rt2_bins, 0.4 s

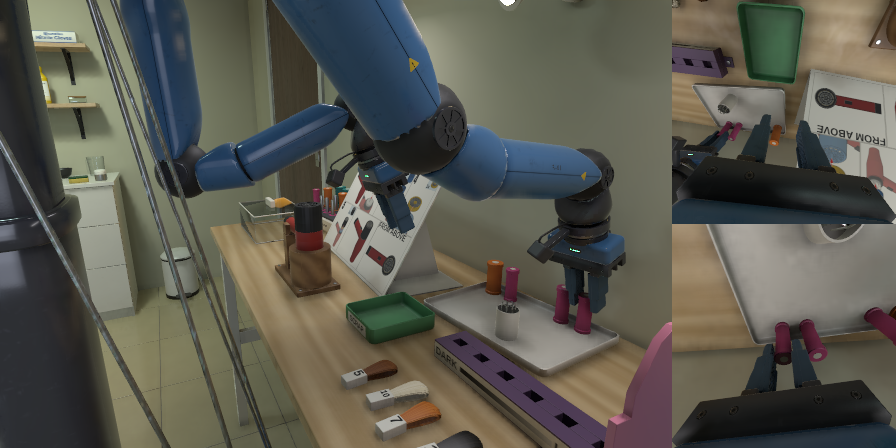R 667 -146 63, 27 4 -96, -13 99 0, 24. L 443 79 173, 34 -12 -93, 12 99 -8, 37. Base. Camera 42 -571 377, 37 89 -26, 92 -39 -3

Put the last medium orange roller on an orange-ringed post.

0 113 122 160 128 128 127 199 141 123 144 139 131 115 154 128 128 128
